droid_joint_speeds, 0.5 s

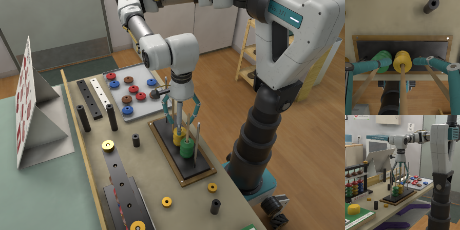R joints 81 37 -89 124 -100 90 27, 336 -55 118, 0 -1 -100, -50 -87 1, 51, tips 0 -32 199, 27 16 199, -28 16 199. Torso joints 359. Base. Camera 607 465 765, -30 -63 -71, -91 42 0

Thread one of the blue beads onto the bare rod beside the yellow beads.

[0.33, 0.08, 0.27, -0.02, 0.48, 0.24, -0.07, 0.64, 0.000, 0.000, 0.002, 0.000, 0.000, 0.000, 0.000, 0.000, 0.000, 0.002, 0.000, 0.000, 0.000]
